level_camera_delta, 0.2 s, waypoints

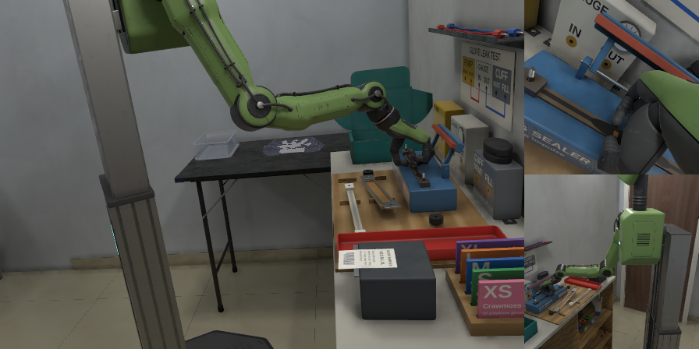R 336 394 1115, 0 100 5, 99 0 -13, 7, tips 17 31 107, 18 63 108, 6 43 75, -10 40 66. Base. Camera 1317, -4 31 95, 99 12 0

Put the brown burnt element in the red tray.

R500503499500500499501t500500500i500500500m500500500r500500500 B500500500
